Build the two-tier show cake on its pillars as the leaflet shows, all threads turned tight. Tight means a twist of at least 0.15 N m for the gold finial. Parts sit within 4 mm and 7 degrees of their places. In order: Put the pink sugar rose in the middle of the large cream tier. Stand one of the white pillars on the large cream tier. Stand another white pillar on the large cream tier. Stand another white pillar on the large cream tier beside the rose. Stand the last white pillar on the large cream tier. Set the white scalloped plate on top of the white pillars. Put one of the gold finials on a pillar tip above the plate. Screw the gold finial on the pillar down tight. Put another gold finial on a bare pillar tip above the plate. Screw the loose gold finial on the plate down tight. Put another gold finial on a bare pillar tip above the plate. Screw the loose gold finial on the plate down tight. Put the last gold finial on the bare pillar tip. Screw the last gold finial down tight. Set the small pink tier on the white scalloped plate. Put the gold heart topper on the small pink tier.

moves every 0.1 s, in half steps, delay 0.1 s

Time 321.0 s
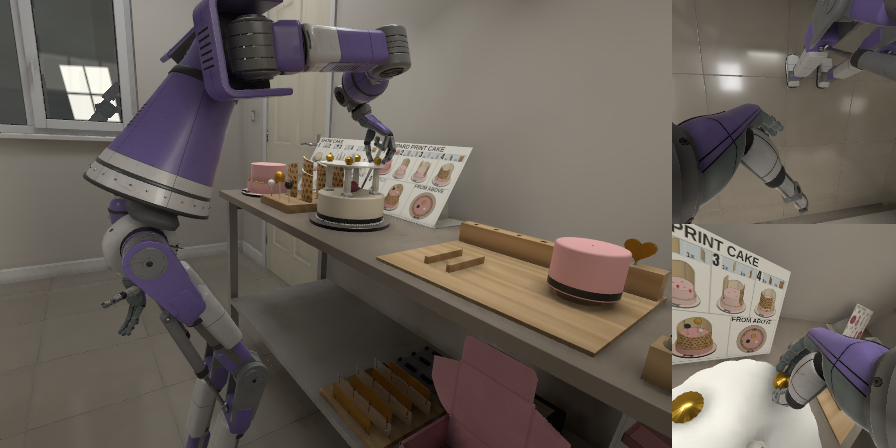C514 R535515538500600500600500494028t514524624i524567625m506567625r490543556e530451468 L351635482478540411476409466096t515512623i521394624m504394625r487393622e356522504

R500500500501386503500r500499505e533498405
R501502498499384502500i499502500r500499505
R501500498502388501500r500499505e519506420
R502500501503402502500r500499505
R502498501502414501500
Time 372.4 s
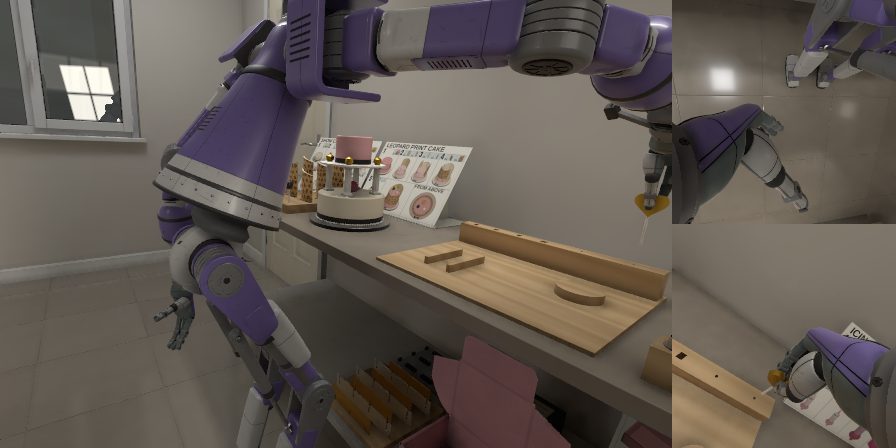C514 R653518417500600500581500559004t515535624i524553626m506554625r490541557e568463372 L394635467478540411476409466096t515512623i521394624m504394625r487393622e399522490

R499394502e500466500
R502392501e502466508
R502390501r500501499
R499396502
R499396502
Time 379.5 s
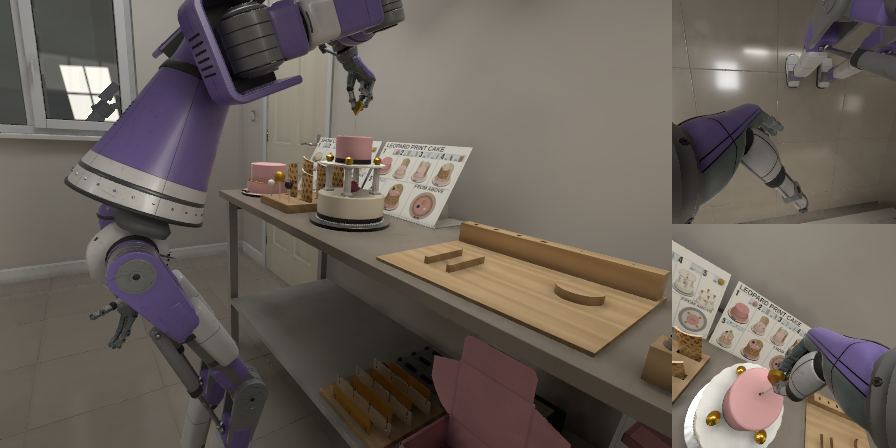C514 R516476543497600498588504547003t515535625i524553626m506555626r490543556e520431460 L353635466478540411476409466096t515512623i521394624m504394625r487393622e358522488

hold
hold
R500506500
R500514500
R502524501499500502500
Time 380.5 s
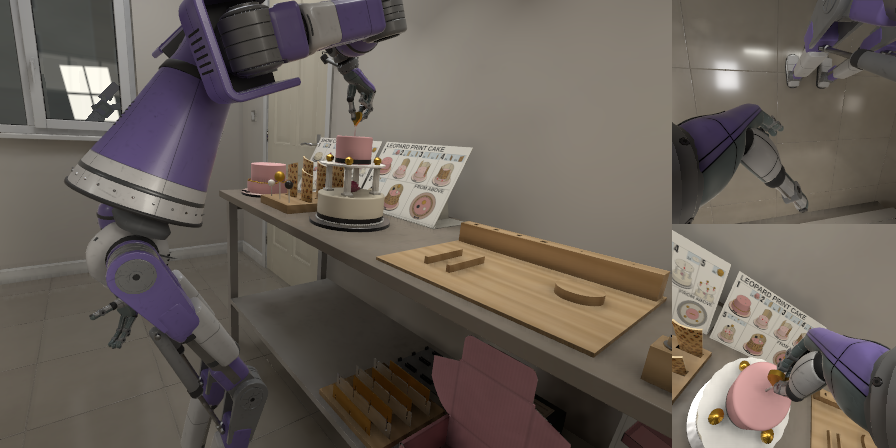C514 R517484543494600498588507546003t515535625i524553626m506555626r490543556e522436460 L353635466478540411476409466096t515512623i521394624m504394625r487393622e358522488

hold
Rt501513495m500495498
Rt501510497i499495499m500496499
Rt500503499i500498499m500499499
Rt500499500i500500499m500500499
Rt500498500i500501499m500501499
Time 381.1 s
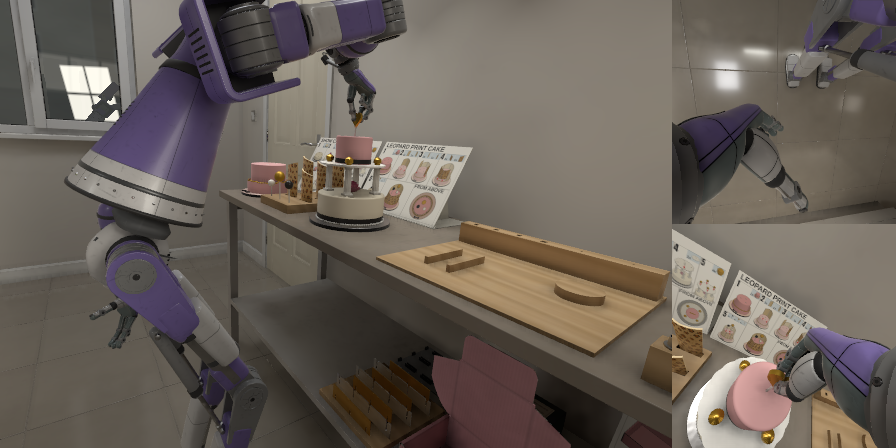C514 R517484543494600498589507546004t515535624i525553626m506555626r490543556e522436460 L353635466478540411476409466096t515512623i521394624m504394625r487393622e358522488

Rt500498500i500502500m500502500
Rt500498500i500503500m500503500
Rt500495500i499507500m500506500r500499502
Rt500491500i499513500m500511500r500499505
Ri499512500m500510500r500499505
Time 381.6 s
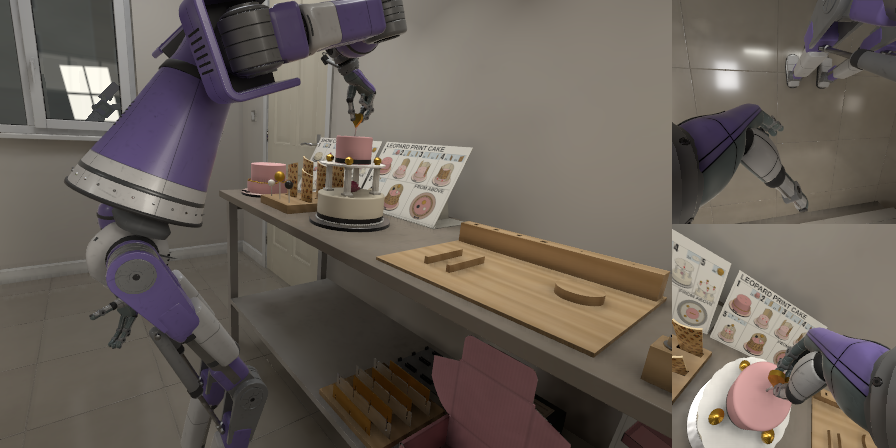C514 R517484543494600498588507546015t515530625i524559625m506561625r490542557e522436460 L353635466478540411476409466096t515512623i521394624m504394625r487393622e358522488

Rt500496500i500508500r500499506
Rr500499505
Rr500499504
R500498500
R500484500r500500501
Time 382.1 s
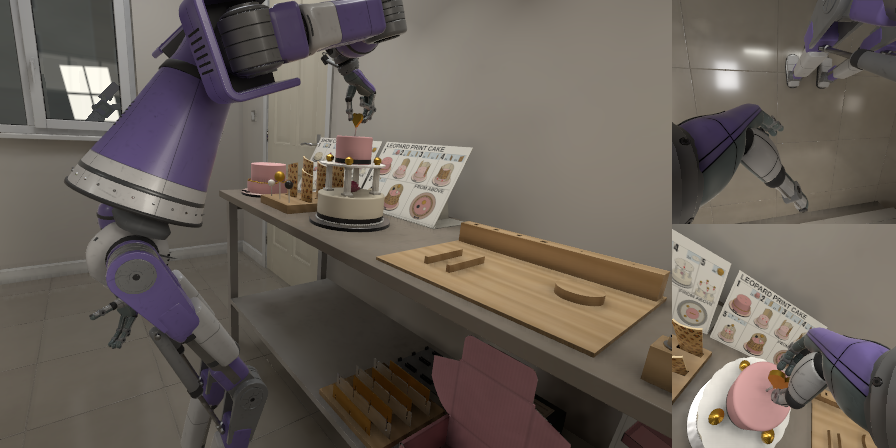C514 R517484543494600498588507546030t515524625i524569625m506569625r490540564e522436460 L353635466478540411476409466096t515512623i521394624m504394625r487393622e358522488

R498466499r500500501
R496454495e490470494
R491450488501500498500e494470487
R475454464502500497500e502468473
R458464439501500494500
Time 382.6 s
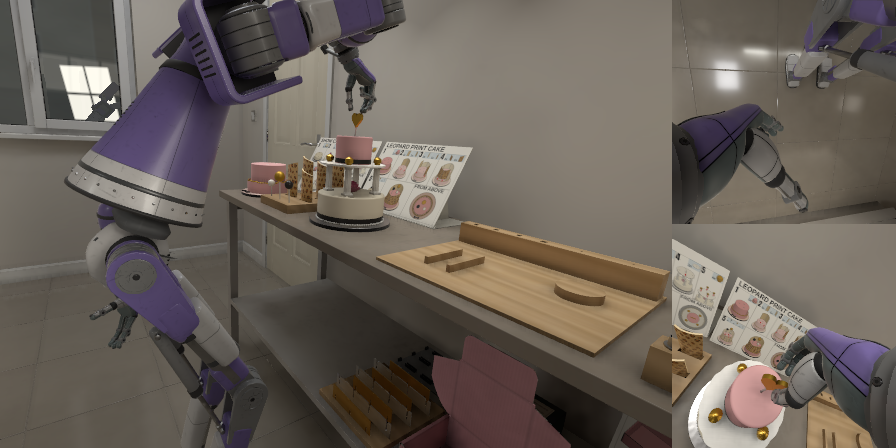C514 R516475542494600498589506546030t515524625i524569625m506569625r490540566e521431459 L353635466478540411476409466096t515512623i521394624m504394625r487393622e358522488

R449470426501500494500
R452474430501500494500
R462480448
R474488465499500497500
R487494483
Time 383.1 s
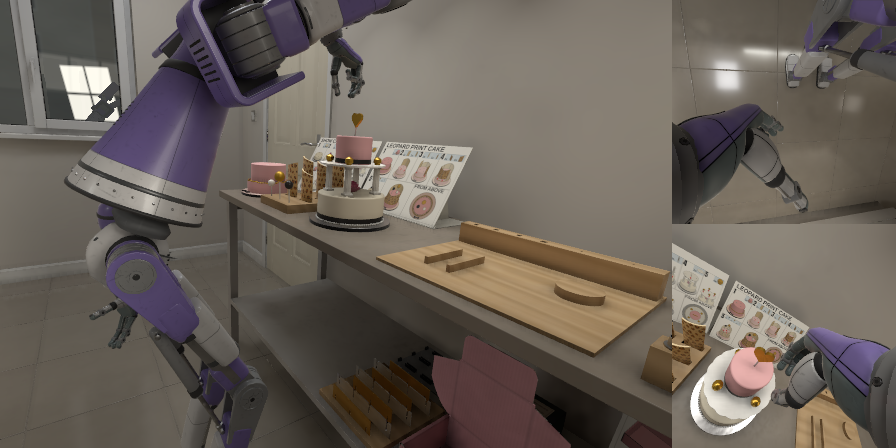C514 R505467525500600501589500546030t515524625i524569625m506569625r490540566e523424449 L353635466478540411476409465096t515512623i521394624m504394625r487393622e358522488

hold
hold
hold
hold
hold
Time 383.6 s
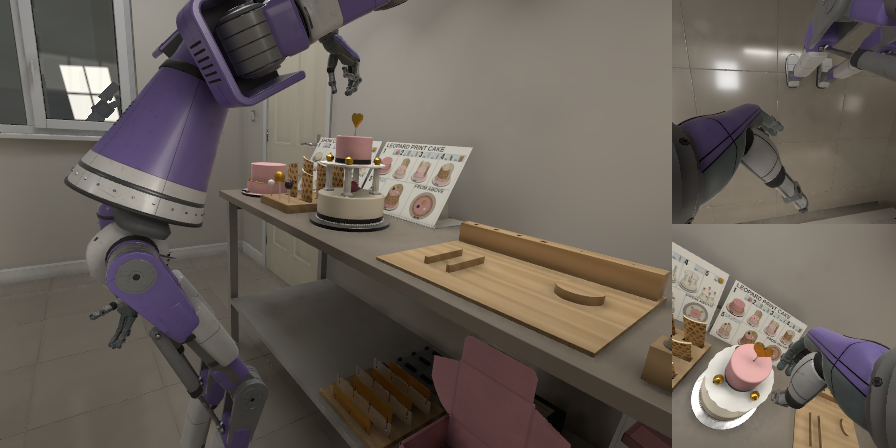C514 R503467523500600500589500546030t515524625i524569625m506569625r490540566e523423448 L353635466478540411476409466096t515512623i521394624m504394625r487393622e358522488

hold
hold
hold
hold
hold
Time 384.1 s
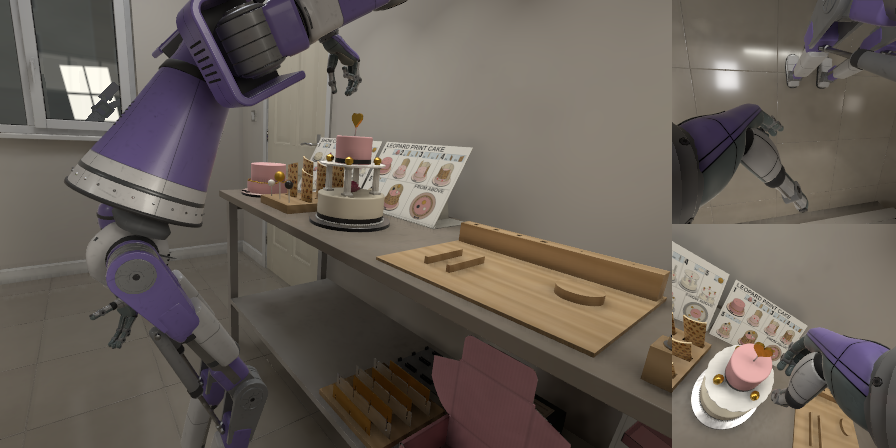C514 R503467523500600500589500546030t515524625i524569625m506569625r490540566e523423448 L353635466478540411476409466096t515512623i521394624m504394625r487393622e358522488

done
